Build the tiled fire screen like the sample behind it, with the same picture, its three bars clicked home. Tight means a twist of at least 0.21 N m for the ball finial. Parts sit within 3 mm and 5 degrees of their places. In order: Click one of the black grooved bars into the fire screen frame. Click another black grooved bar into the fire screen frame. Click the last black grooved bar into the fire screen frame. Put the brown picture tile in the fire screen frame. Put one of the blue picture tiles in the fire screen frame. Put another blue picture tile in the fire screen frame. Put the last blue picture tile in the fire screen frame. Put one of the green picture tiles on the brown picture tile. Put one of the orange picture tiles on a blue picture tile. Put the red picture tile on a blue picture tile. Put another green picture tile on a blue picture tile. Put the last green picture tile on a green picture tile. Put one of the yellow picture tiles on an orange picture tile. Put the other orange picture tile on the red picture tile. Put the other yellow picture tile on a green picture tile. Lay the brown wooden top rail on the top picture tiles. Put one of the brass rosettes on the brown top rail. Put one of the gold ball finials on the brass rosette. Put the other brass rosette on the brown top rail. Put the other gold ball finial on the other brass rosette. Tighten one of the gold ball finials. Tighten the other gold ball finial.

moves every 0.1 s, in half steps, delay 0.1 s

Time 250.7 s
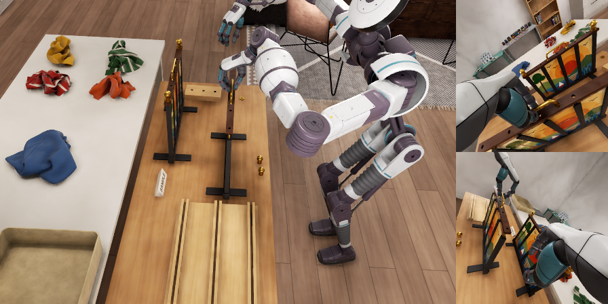C543 R519754722488599488436483425041t521527653i530588655m506588654e630728812 L519754626501600501600499497004t522456653i530432655m506431654e577722516

hold
hold
L500502500
L500504500500498500500
L500506500
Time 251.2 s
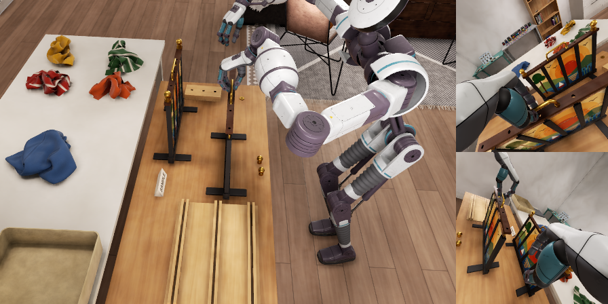C543 R519754722489599488436483425041t521527653i530588655m506588654e630728812 L519755626501600501600499497004t522456653i530432655m506431654e577722516

L500504500500498500500
L498506500
L500504500
L500504500
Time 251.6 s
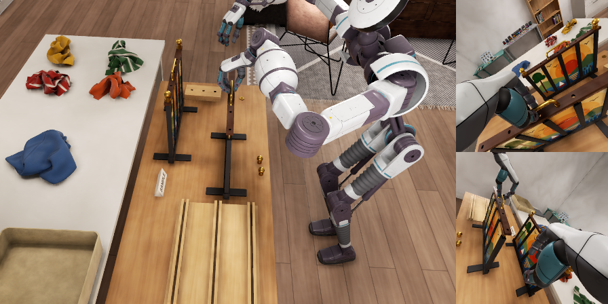C543 R518754722489599488436483425041t521527653i530588655m506588654e630728812 L518756626501600501600499498004t522456653i530432655m506431654e577723516

L500504500
L500506500
L500506500
L500506500
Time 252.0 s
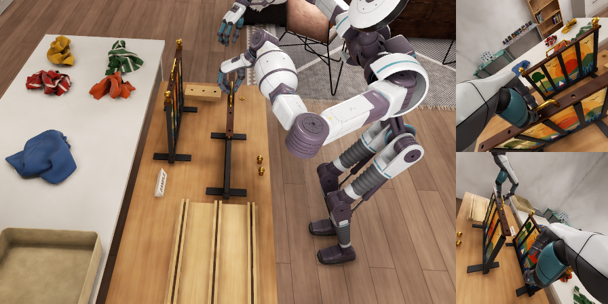C543 R518754722489599488436483425041t521527653i530588655m506588654e630728812 L518757626501600501600499498004t522456653i530432655m506431654e577724516

L500508500
L502510500
L502510500
hold
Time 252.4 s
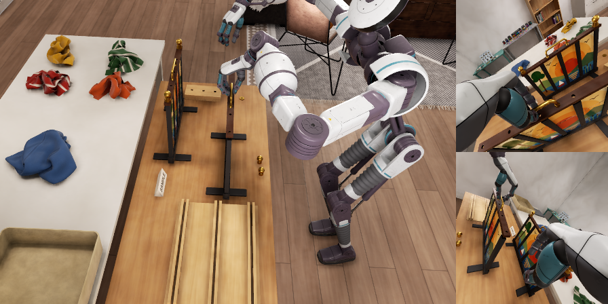C543 R518754722489599488436483425041t521527653i530588655m506588654e630728812 L518759626501600501600499498004t522456653i530432655m506431654e577725516

L500502500
hold
hold
L500506500
L500514500
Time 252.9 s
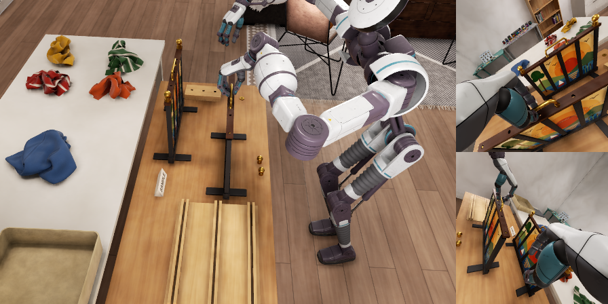C543 R518754722489599488436483425041t521527653i530588655m506588654e630728812 L518760626501600501600499498004t522456653i530432655m506431654e577726515

L500518500
L500516500t502482494i499513495m501506497
L500510500t501494498i499504498m500502499
Lt500501500i500499500m500499500
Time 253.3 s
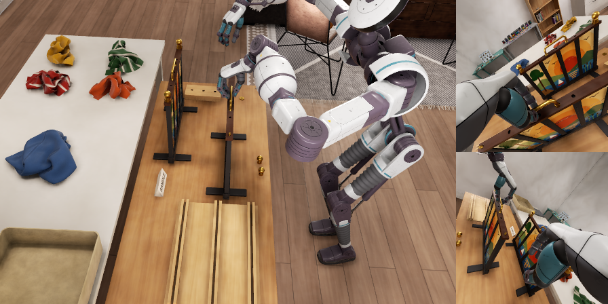C543 R518754722489599488436483425041t521527653i530588655m506588654e630728812 L518763626501600501600499498004t522456653i530431655m506431654e577727515

hold
Lm500499500
Lt500501500i500499500m500499500
Lt500503500i500497500m500497500
Lt500507500i500491500m500494500
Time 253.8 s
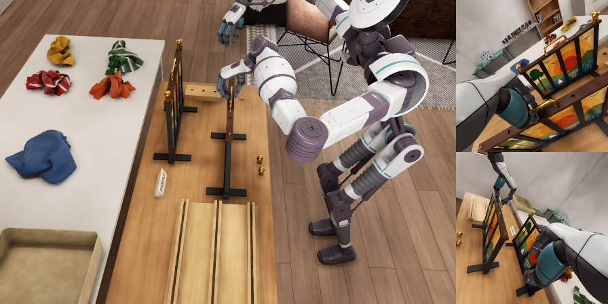C543 R519754722489599488436483425041t521527653i530588655m506588654e630728812 L518764626501600501600499498009t521458653i530429655m506428655e577728515

Lm500493500
Lt500503500
hold
hold
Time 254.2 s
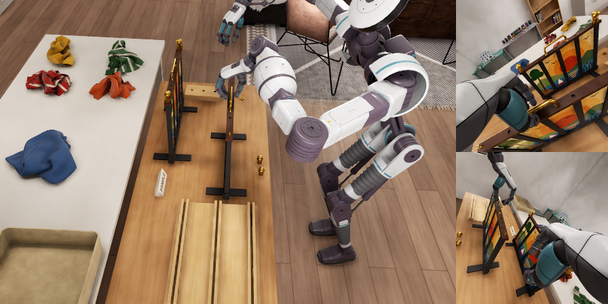C543 R519754722489599488436483425041t521527653i530588655m506588654e630728812 L518764626501600501600499498023t521464653i530420655m506421655e577728515

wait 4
Re496510499 Le500500502
hold
hold
Re498512498 L500500500
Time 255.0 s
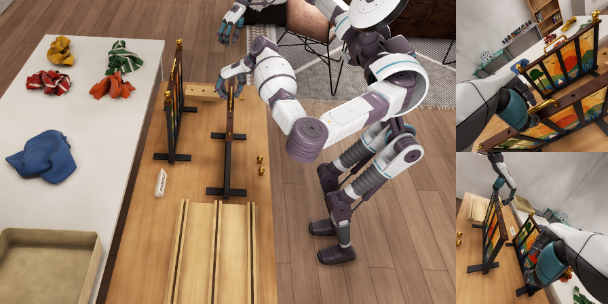C543 R519754722489599488436483425041t521527653i530588655m506588654e630729812 L518764626501600501600499498023t521464653i530420655m506421655e577728515

Le503492496
Re496518499 Le502490498
hold
R502506500e494526497
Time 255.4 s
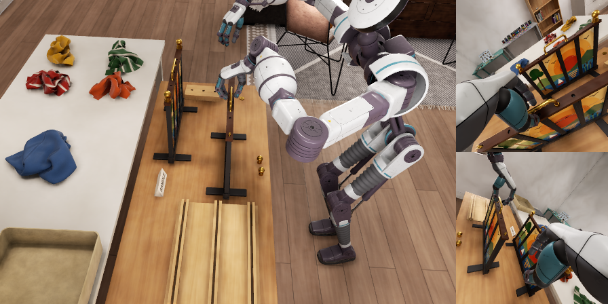C543 R518753722488599488436483425041t521527653i530588655m506588654e630730811 L518763626500600501600500498023t521464653i530420655m506421655e577726515

R500500502e494522497
Re494522497
Re494520497
Re491526494
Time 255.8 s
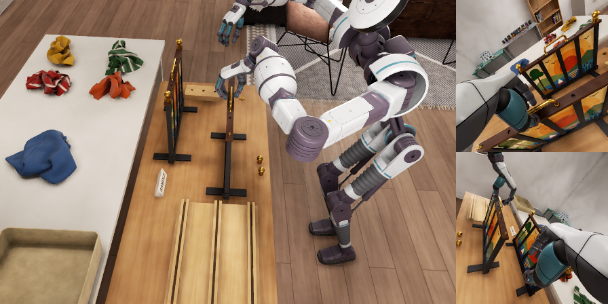C543 R519754722488599488436483425041t521527653i530588655m506588654e629735811 L518764626501600501600499498023t521464653i530420655m506421655e577727515

Re491534494
Re487540492
Re484546489
Re482548487
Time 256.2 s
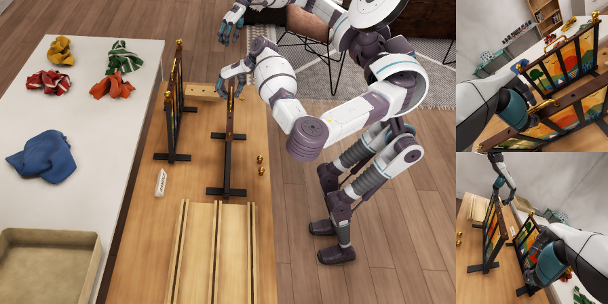C543 R519754722488599488436483425041t521527653i530588655m506588654e627741810 L518764626501600501600499498023t521464653i530420655m506421655e577727515

Re482558485
Re477566480
Re474570475
R500502500500500498500e470572471
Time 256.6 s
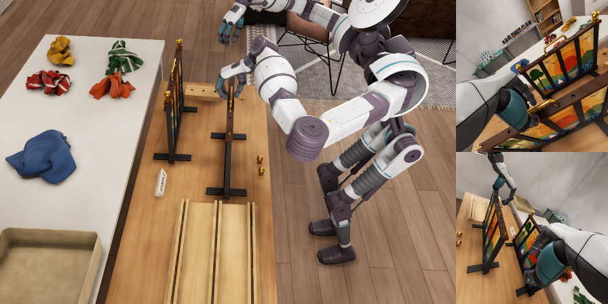C543 R518754722488599488436483425041t521527653i530588655m506588654e624752807 L518764626501600501600499498023t521464653i530420655m506421655e577727515

Re469572466
Re471564469
hold
hold
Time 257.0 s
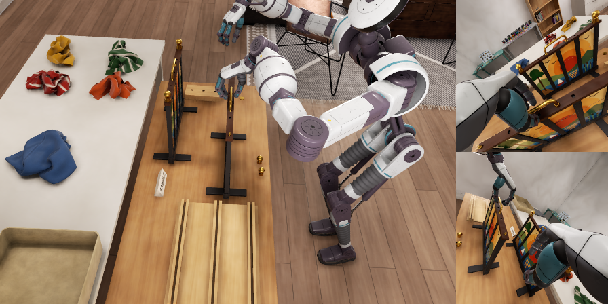C543 R518754722489599487436483425041t521527653i530588655m506588654e618767801 L518764626501600501600499498023t521464653i530420655m506421655e577727515

hold
hold
hold
hold
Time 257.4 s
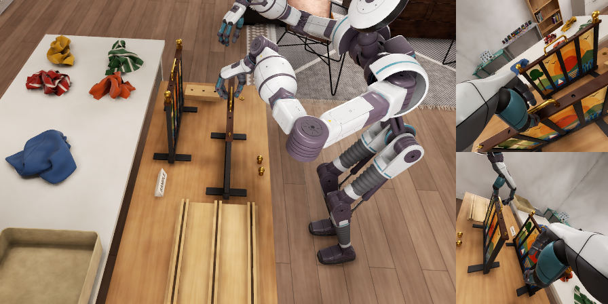C543 R518754722489599488436483425041t521527653i530588655m506588654e617768801 L518764626501600501600499498023t521464653i530420655m506421655e577727515

Ri500501500
Rt500493501i499510502m500492496
Rt500479502i496523502m501478479
Rt500470500i493534499m502468456
Rt501468497i493530496m503477448
Rt501478497
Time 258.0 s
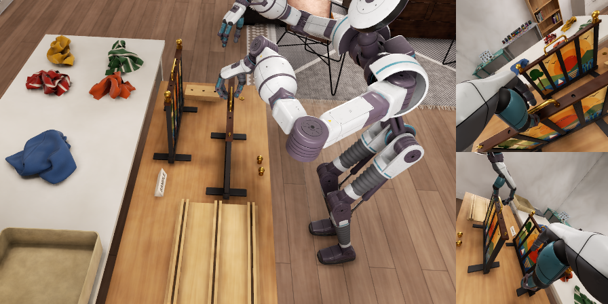C543 R518754722489599488436483425060t521508655i526612657m507564630e617768801 L518764626501600501600499498023t521464653i530420655m506421655e577727515

Rm501497487
Rt500496499m500500495
hold
R504508503t500507501i500498501 L500492500t500502500i499498499m500498500
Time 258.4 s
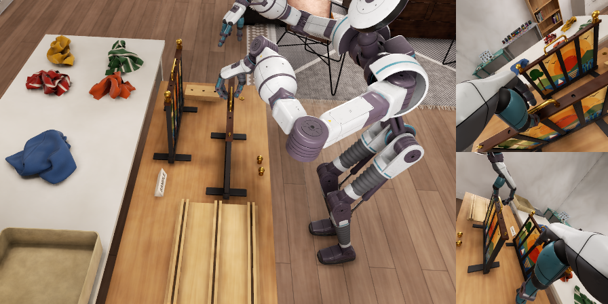C543 R518754722489599488436483425085t522486652i522630653m509554596e617768801 L518764626501600501600499498023t521464653i530420655m506421655e577727515

R509526510500502498500t500510502i500494502 L500474500t500505500i499495499m500494500
R515550519502504498500t500512501i500491502e533536497 L500460498t500508500i500492500m500491500
R521576530502504498500t500511500i500490501e548558492 L501456492
R526596537503506496500t500511500i500490500e562566492 L500462476500504500500
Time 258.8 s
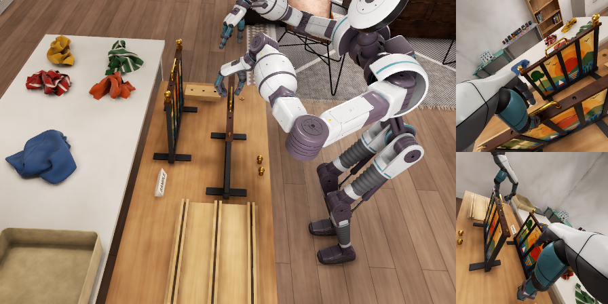C543 R520759724489599489435484426073t522496654i522623655m508555593e621770801 L518759626501600501600500498033t521468653i530416654m506415655e577725515

R529604541505506495500t499510500i499491500e574558496 L495466448500510500500
R530604540505506495500t500509499i500490500e572554492 L491474421500516502500
R530602538507506495500t500509494i500490498e571554488 L489484399502520502500
R530604538507508495500t501511486i500490493 L488498389502524502500
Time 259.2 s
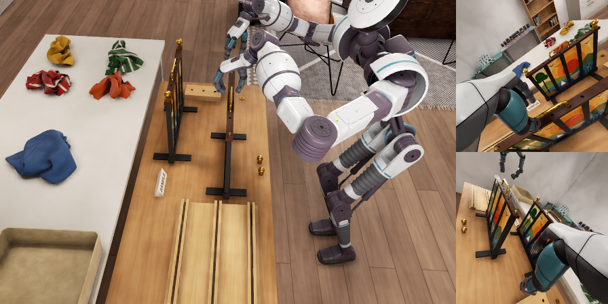C543 R525779732491599490432487428053t521509653i521610655m508555593e635783799 L517752617500600500600500492039t521472653i530412655m506412655e583722508

R530604540507508495500t502510483i501491488 L487506384502528502500
R529606541505508495500i503492485 L488514389501532504500e597524427
R530606541505506495500t501506493i503492488 L490520389501534504500e598522433
R530604541505506495500i501497495 L490526391501534504500e593524443
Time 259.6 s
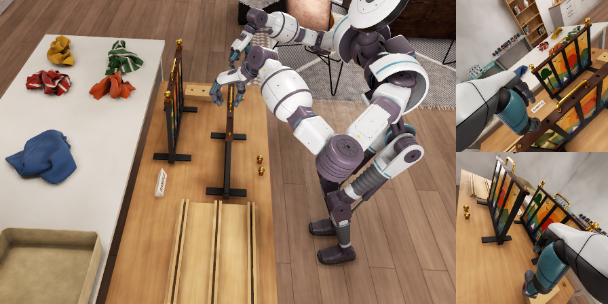C543 R532799739494600494428491432032t524522636i523595642m508555593e649794795 L514753595498600502596502473039t521472653i530412655m506411655e601727492

R530604541505506495500t500506497i499499503m500500499 L490536393502530502500e583524455
R528604541505506497500t500497501i499502501m500499500 L487544396502526502500
R528604541507508497500t500499500i501497497m500499500 L486554402502524502500
R530608540507508495500t500502500i501498496m500500501 L487564407502520502500
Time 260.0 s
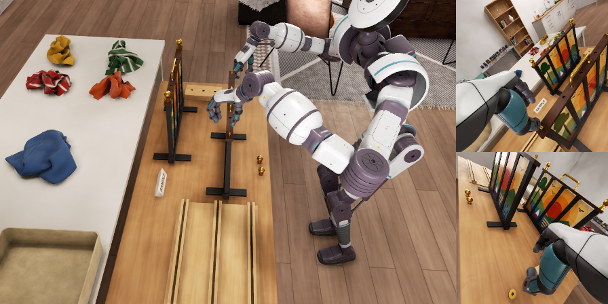C543 R537820748496600496425495435026t524527633i524593639m508554593e662801790 L512760574496600503588505454039t521472653i530412655m506411655e618731482

R530604540505506495500t500503499i501497497e549526476 L487568411500516502500
R526602537505506497500t500501499 L486572413500514502500
R523590530505506497500t501505499i501493498m500500497 L486576416500512502500
R516574523t500499500i500500501m500500499 L485576418500510502500e530514491
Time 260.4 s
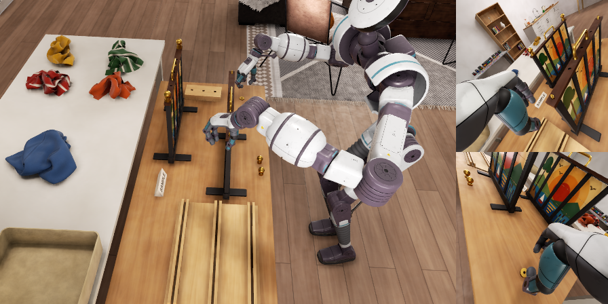C543 R543841756499600499421499438023t524528633i525589635m508554593e672806785 L509773555495600504582506443040t521472653i530412655m506411655e628737478

R510554512t500501500i500499500 L487578421500510500500
R503536507t500499501i500502501m500500501 L487578421500508500500
R500516500m500500501 L488580425500506500500
L487570435500506502500
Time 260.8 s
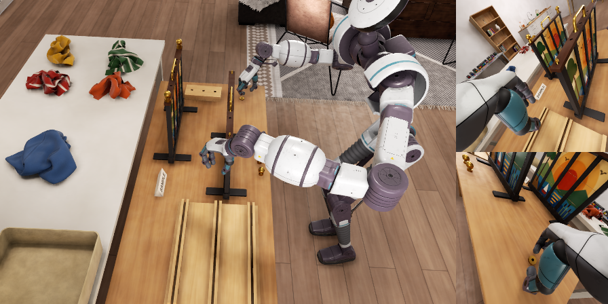C543 R546853759500600501420500439021t524529633i525587635m508554592e676808782 L507789539495600505578507437040t521472653i530412655m506411655e633741477

L490556450
L493536468
L498518486
hold
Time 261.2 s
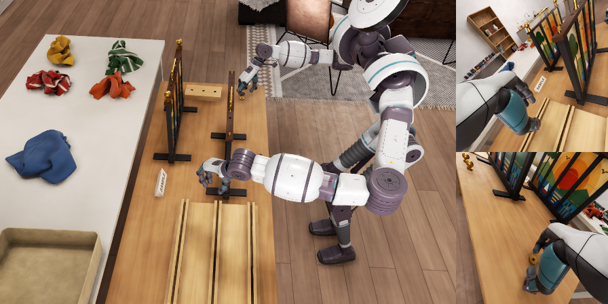C543 R546854759500600501420500439021t524529634i525588635m508554593e676808782 L505801528494600505576508435040t521472653i530412655m506411655e634744477

hold
hold
hold
R484508499
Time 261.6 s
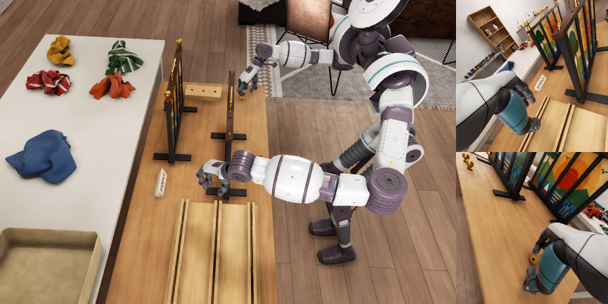C543 R546854759500600501420500439021t524529634i525588635m508554593e676808782 L505801528494600505576507435040t521472653i530412655m506411655e634745477

R470518497
R462524498
R466526496
R478524498
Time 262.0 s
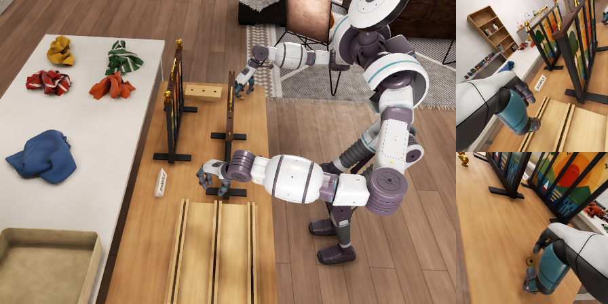C543 R540857759500600501420501439021t524529634i525588635m508554593e671810782 L505801528494600505576507435040t521472653i530412655m506411655e634745477

R490524498
R498522500
R500520500
R500514500
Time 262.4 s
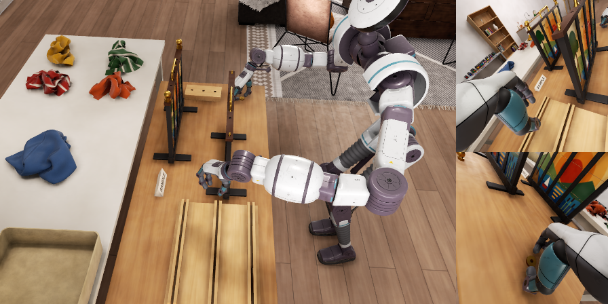C543 R538862759500600501421501439021t524529634i525588635m508554593e669811781 L505801528494600505576507435040t521472653i530412655m506411655e634745477

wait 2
Ri499501501
hold
R500502500i499501502
R500496502t500499500
R500494502t500503500i500498501
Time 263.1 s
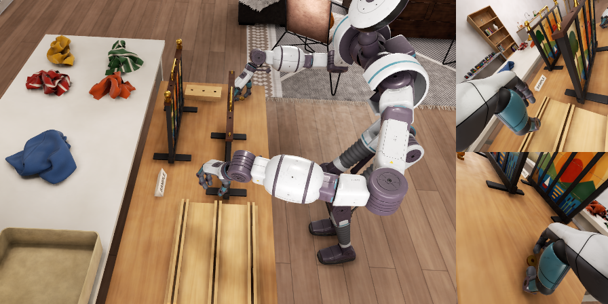C543 R538862758500600501420500439021t524529634i525587634m508554593e669811781 L505801528494600505576507435040t521472653i530412655m506411655e634745477

Rt500505500i501495500
R500498500
Ri501495500
Rt500502500i501495500
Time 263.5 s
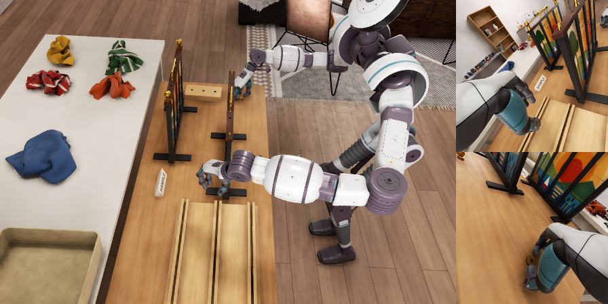C543 R538862759500600501420500439015t524533634i526583635m508554593e669811781 L505801528494600505576507435040t521472653i530412655m506411655e634745477

Ri500495500
Rt500502500i500495500
Rt500503500i500495500
Rt500504500i501495500
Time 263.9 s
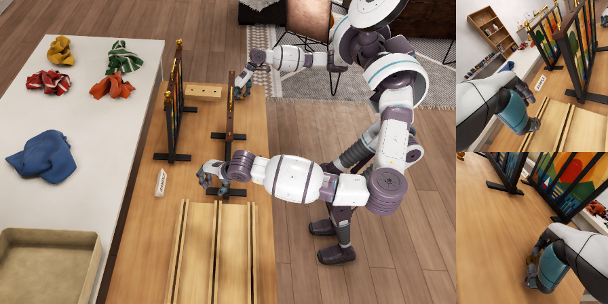C543 R538862759500600501420500439010t524535634i526577635m509554593e669811781 L505801528494600505576507435040t521472653i530412655m506411655e634745477

Rt500501499i500498499
Rt501504497i501495497m500500497
Rt501508496i501493496m500499496
Rt501509496i501493496m500500496
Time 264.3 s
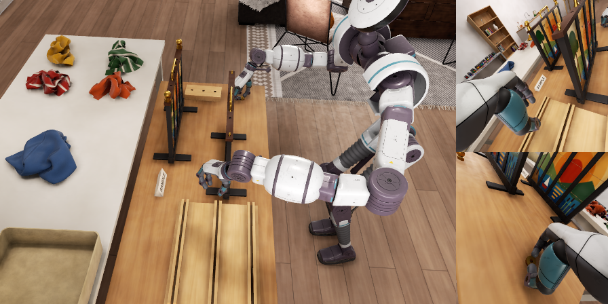C543 R538862759500600501420500439009t524535634i527575635m509554592e669811781 L505801528494600505576507435040t521472653i530412655m506411655e634745477

Rt501511496i502491496m500500496
Rm500500496
Rm500500496
Rm500500496
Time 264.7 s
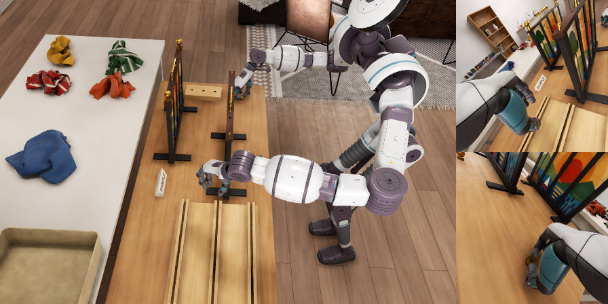C543 R538862759500600501420500439009t524536634i527575635m509554587e669811781 L505801528494600505576507435040t521472653i530412655m506411655e634745477

R500498500
R500492500m500500496
R500482500
R500470500e499498504
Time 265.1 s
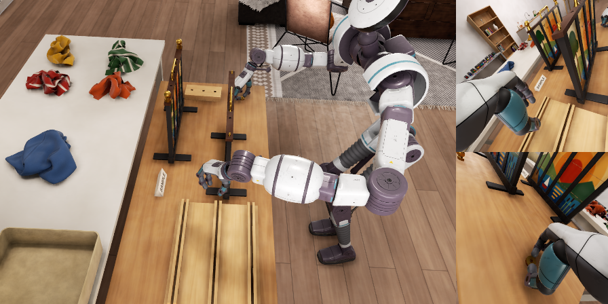C543 R538861759500600501420500439008t524536634i527575635m509554582e669811781 L505801528494600505576507435040t521472653i530412655m506411655e634745477

R500462498m500501498
R501458492
R501452480
R506446454
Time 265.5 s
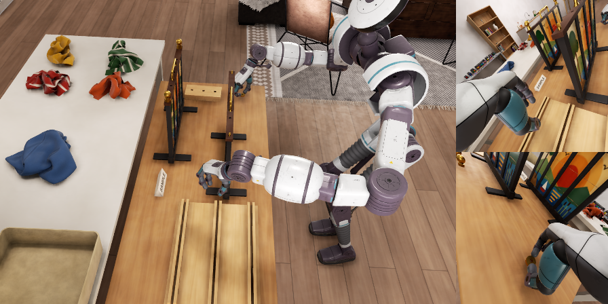C543 R538854758500600501420500439009t524536634i527575635m509555579e668810782 L505801528494600505576507435040t521472653i530412655m506411655e634745477

R510438429500496500500
R511436411 L500500500
R512438403500496498500e476502498
R511440400500496498500e468506495
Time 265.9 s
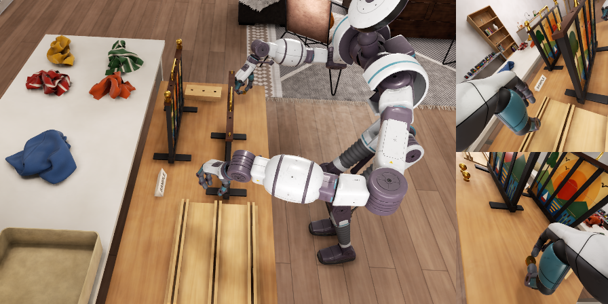C543 R540843746499600501421500438009t524536634i527575635m509555579e667808784 L505801528494600505576507435040t521472653i530412655m506411655e634745477

R511442398498494500500e462506496
R509444398498494500500e456506497
R507444398498494500500e448508493
R507444398498494500500e439508490
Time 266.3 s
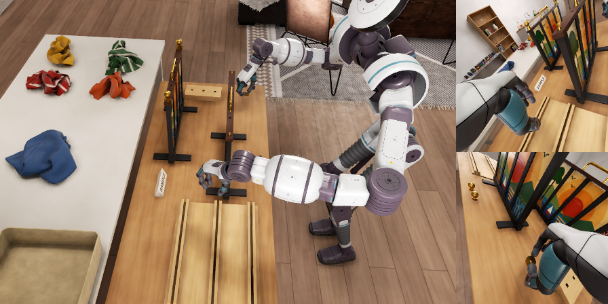C543 R542831725500600502423501436009t524536634i527575635m509555579e660809783 L505801528494600505576507435040t521472653i530412655m506411655e634745477

R507446398498494500500t503511495i501491496m500501500e434510485
R507448398498494500500e424512479
R505446397498492500500e418514472 Le500492500
R505448395498492500500e411516463
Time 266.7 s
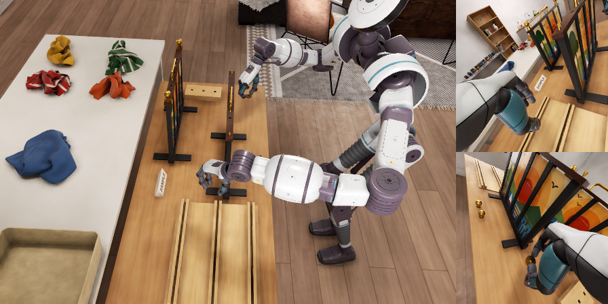C543 R543820705500600502426501433009t525536634i527575636m509556579e646811781 L505801528494600505576507435040t521472653i530412655m506411655e634745477

R504446395498494500500e406516454
R505450395498494500500e404518445
R505448395500494500500t499506498i501494498e401518437
R504450393500492500500i501496499e399516426
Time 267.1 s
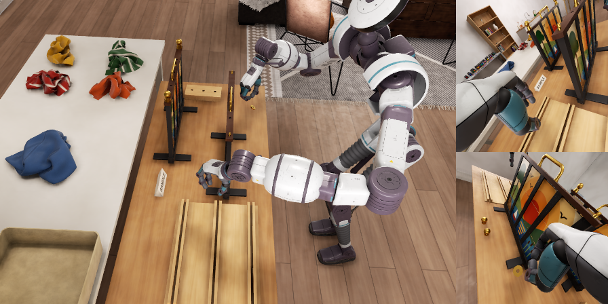C543 R544810684500600501429501430000t527545630i528567632m509556579e628814772 L505801528494600505576507435040t521472653i530412655m506411655e634744477

R504448393498492500500t498496504i499502504m500498514e398510420
R503466423t498499504i499500504e429508441
R502484466t499502503e468504472
Rt499505501e497502495
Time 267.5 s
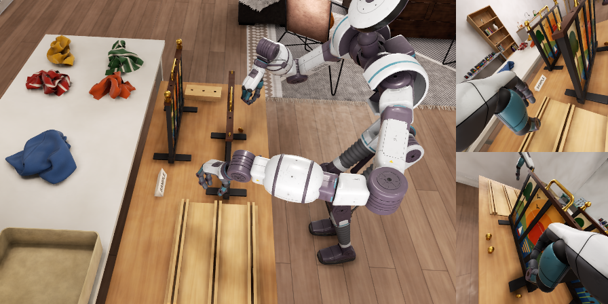C543 R545801664500600501432501426000t525545632i528567635m509554590e608817758 L505801528494600505576507435040t521472653i530412655m506411655e634744477

Rt500505500i500499500
Rt500502499i500497499
Ri501497498m500500497
Rm500500496
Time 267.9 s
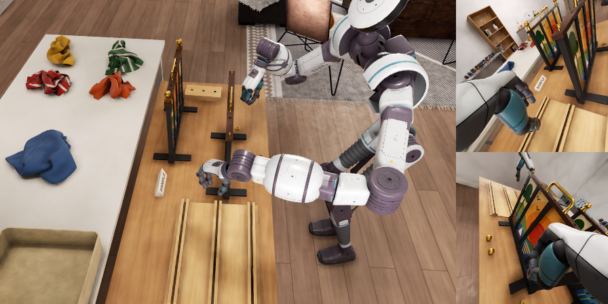C543 R545800664500600501432500427000t524549634i528566636m509554593e608817758 L505801528494600505576507435040t521472653i530412655m506411655e634744477

R500502500500506500500t501500499i500500499
R500504502500520500500t500492502i498509500m500500501
R499508504500530500500t500484501i497519501m500500503
R497512506500538500500t500482500i497520500
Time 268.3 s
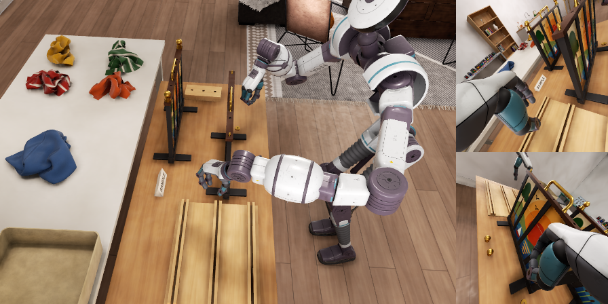C543 R545801664500600501428500430000t524547633i528567635m509554589e608818757 L505801528494600505576507435040t521472653i530412655m506411655e634744477

R498516510502540500500m500500502
R498518512502540500500
R499522516502540500500i500502500
R501528518500540502500
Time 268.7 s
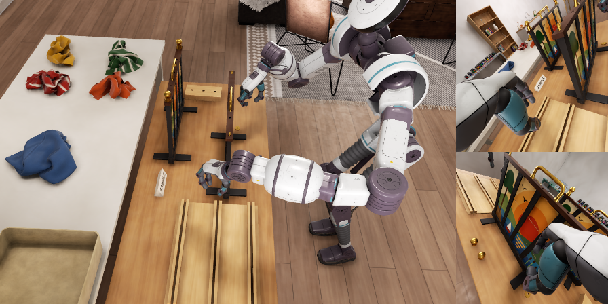C543 R544803666500600500412501452021t524529633i525587635m509554592e611821755 L505801528494600505576507435040t521472653i530412655m506411655e634744477

R504538527500540502500
R506548536502540500500
R506558546502542500500
R507570552502542500500
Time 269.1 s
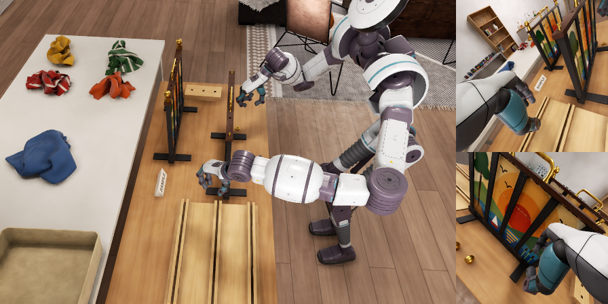C543 R545810671500600500402500478022t524529633i525588635m509554593e619825754 L505801528494600505576507435040t521472653i530412655m506411655e634744477

R505574552502540500500
R503572545502540500500
R498568536502540500500
R495564530502540500500
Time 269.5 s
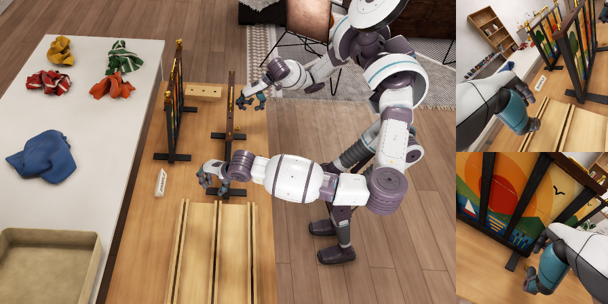C543 R546824681500600500400500506022t524529633i525588635m509554593e634829756 L505801528494600505576507435040t521472653i530412655m506411655e634744477

R492562525502540500500
R488558522502542502500
R486560520502542500500
R485560518502540500500
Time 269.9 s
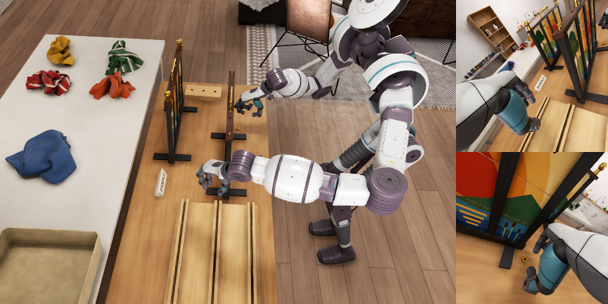C543 R544836686500600499406500534022t524529633i525588635m509554593e642833750 L505801528494600505576507435040t521472653i530412655m506411655e634744477

R484560513502536500500
R484556511502530500500
R485548508502520500500
R483542503e503504492
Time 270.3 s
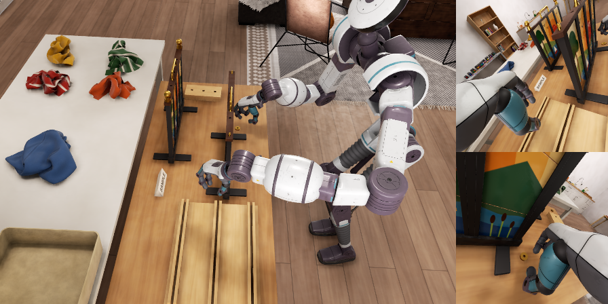C543 R541848690500600500418500557022t524529633i525588635m509554593e646838742 L505801528494600505576507435040t521472653i530412655m506411655e634744477

R486530502e500500502
Re499498504
R498504500
hold
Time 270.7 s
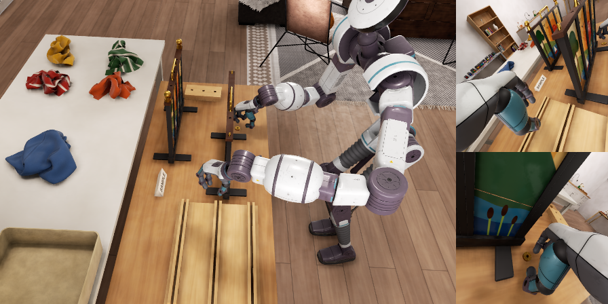C543 R538854690500600500420500560022t524529633i525588635m509554593e646839740 L505801528494600505576507435040t521472653i530412655m506411655e634744477

hold
hold
R487508506
R476518510
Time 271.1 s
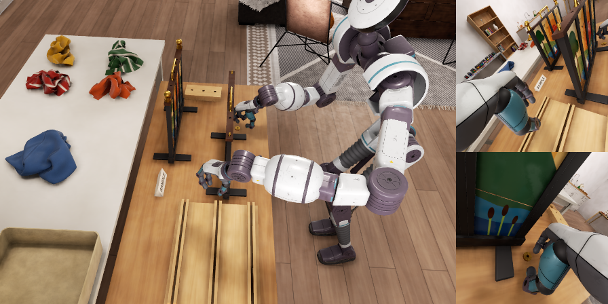C543 R538854690500600500420500560022t524529633i525588635m509554593e646838740 L505801528494600505576507435040t521472653i530412655m506411655e634744477

R472524511
R478524510
R485522506
R493524503
